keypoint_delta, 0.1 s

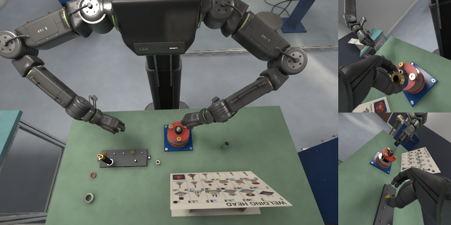R -263 732 304, 0 100 0, 97 0 -24, 37, tips 12 15 105, 20 64 105, 5 64 106, -9 34 55, -18 33 50. L 84 737 321, 0 100 0, 99 0 -13, 28, tips 13 -18 104, 20 -58 105, 5 -59 105, -9 -36 47, -18 -35 43. Base. Camera 936, -2 89 46, 100 2 0

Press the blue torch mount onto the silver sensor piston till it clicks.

R499500500497501501506500499t500500500m500499500r500500499l500500500 L445499501485499499515499502t501483496i499509498m500509497r500500500l500500500
